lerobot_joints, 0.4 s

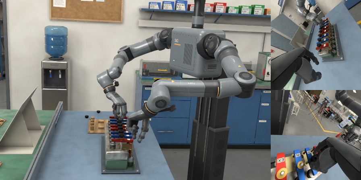R joints 44 54 -62 107 96 -60 -62, 450 -82 181, 0 0 -100, -34 94 0, 25, tips 17 26 124, 25 67 124, 6 68 124, -13 40 66. L joints 15 65 -24 103 90 -58 -60, 538 299 217, 17 4 -98, -25 97 0, 13, tips 16 -26 123, 25 -67 125, 6 -43 74, -13 -40 67. Torso joints 891. Base. Camera 1129 1417 719, -44 -87 -23, -89 45 5
{"right_j1.pos": 43.5, "right_j2.pos": 54.0, "right_j3.pos": -62.5, "right_j4.pos": 107.1, "right_j5.pos": 96.0, "right_j6.pos": -60.2, "right_j7.pos": -62.0, "right_grip.pos": 26, "right_thumb_x.pos": 17.0, "right_thumb_y.pos": 25.7, "right_thumb_z.pos": 124.0, "right_index_x.pos": 25.4, "right_index_y.pos": 67.1, "right_index_z.pos": 124.4, "right_middle_x.pos": 5.6, "right_middle_y.pos": 68.0, "right_middle_z.pos": 124.5, "right_ring_x.pos": -13.1, "right_ring_y.pos": 40.1, "right_ring_z.pos": 66.5, "left_j1.pos": 15.2, "left_j2.pos": 64.6, "left_j3.pos": -24.3, "left_j4.pos": 103.1, "left_j5.pos": 90.0, "left_j6.pos": -57.9, "left_j7.pos": -60.1, "left_grip.pos": 13, "left_thumb_x.pos": 16.3, "left_thumb_y.pos": -26.1, "left_thumb_z.pos": 123.5, "left_index_x.pos": 25.3, "left_index_y.pos": -67.0, "left_index_z.pos": 124.7, "left_middle_x.pos": 5.6, "left_middle_y.pos": -43.3, "left_middle_z.pos": 74.3, "left_ring_x.pos": -13.1, "left_ring_y.pos": -40.1, "left_ring_z.pos": 66.5, "t1.pos": 890.8, "forward.pos": 0.0, "left.pos": 0.0, "turn_left.pos": 0.0}

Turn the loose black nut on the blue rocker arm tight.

{"right_j1.pos": 43.4, "right_j2.pos": 54.2, "right_j3.pos": -62.4, "right_j4.pos": 107.4, "right_j5.pos": 95.8, "right_j6.pos": -59.8, "right_j7.pos": -61.4, "right_grip.pos": 15, "right_thumb_x.pos": 17.0, "right_thumb_y.pos": 31.7, "right_thumb_z.pos": 123.0, "right_index_x.pos": 25.4, "right_index_y.pos": 63.3, "right_index_z.pos": 124.4, "right_middle_x.pos": 5.6, "right_middle_y.pos": 62.7, "right_middle_z.pos": 124.5, "right_ring_x.pos": -13.4, "right_ring_y.pos": 40.8, "right_ring_z.pos": 65.8, "left_j1.pos": 15.1, "left_j2.pos": 64.6, "left_j3.pos": -24.3, "left_j4.pos": 103.2, "left_j5.pos": 89.9, "left_j6.pos": -57.8, "left_j7.pos": -60.0, "left_grip.pos": 13, "left_thumb_x.pos": 16.4, "left_thumb_y.pos": -26.1, "left_thumb_z.pos": 123.5, "left_index_x.pos": 25.2, "left_index_y.pos": -66.6, "left_index_z.pos": 124.7, "left_middle_x.pos": 5.6, "left_middle_y.pos": -43.3, "left_middle_z.pos": 74.5, "left_ring_x.pos": -13.2, "left_ring_y.pos": -40.4, "left_ring_z.pos": 66.2, "t1.pos": 890.7, "forward.pos": 0.0, "left.pos": 0.0, "turn_left.pos": 0.0}
